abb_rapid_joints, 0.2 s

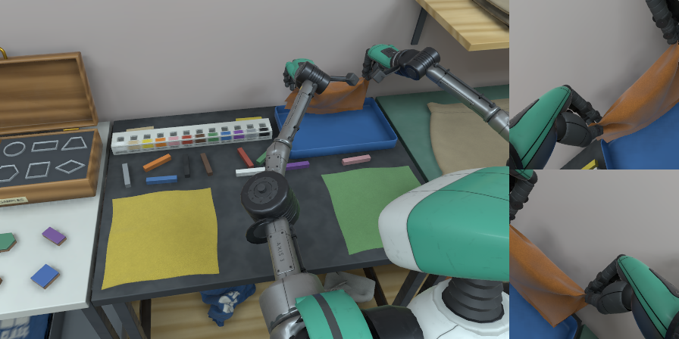R joints 119 26 -87 53 67 -41 21, 855 -168 952, 44 -1 -90, 88 23 42, 0, tips 15 39 125, 21 50 125, 5 46 125, -12 47 122, -28 49 110. L joints 111 6 -68 43 45 -54 30, 845 31 936, 37 -1 -93, -91 17 -37, 0, tips 15 -38 125, 22 -52 126, 4 -53 126, -12 -47 121, -28 -49 109. Torso joints 92. Base. Camera -73 355 1593, 68 -14 -72, -20 -98 1
T_ROB_R: MoveAbsJ [119.1,26.4,-87.5,53.0,67.3,-41.5,20.8], vmax, fine, tool0;
T_ROB_R: g_MoveTo 0.0;
T_ROB_R: Set_thumb [15.4,39.4,125.0];
T_ROB_R: Set_index [21.5,49.6,125.4];
T_ROB_R: Set_middle [5.4,46.2,125.0];
T_ROB_R: Set_ring [-12.3,47.0,121.5];
T_ROB_R: Set_little [-28.0,48.7,109.6];
T_ROB_L: MoveAbsJ [111.2,6.0,-68.2,42.9,44.7,-53.6,29.9], vmax, fine, tool0;
T_ROB_L: g_MoveTo 0.0;
T_ROB_L: Set_thumb [14.6,-37.5,124.8];
T_ROB_L: Set_index [22.3,-51.6,126.1];
T_ROB_L: Set_middle [3.9,-53.1,126.2];
T_ROB_L: Set_ring [-12.1,-46.8,121.2];
T_ROB_L: Set_little [-27.6,-48.6,109.4];
Set_torso [92.1];
Set_base [0.0,0.0,0.0];

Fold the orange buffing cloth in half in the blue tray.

T_ROB_R: Set_thumb [20.0,78.5,103.6];
T_ROB_R: Set_index [18.3,26.6,114.4];
T_ROB_R: Set_middle [4.6,37.7,119.9];
T_ROB_R: Set_little [-28.0,48.6,109.6];
T_ROB_L: MoveAbsJ [111.8,5.4,-67.5,40.1,44.9,-50.2,27.1], vmax, fine, tool0;
T_ROB_L: Set_thumb [19.8,-76.4,104.1];
T_ROB_L: Set_index [18.1,-28.2,114.6];
T_ROB_L: Set_middle [4.8,-41.0,119.7];
T_ROB_L: Set_ring [-12.0,-47.1,121.6];
T_ROB_L: Set_little [-27.7,-49.0,109.4];
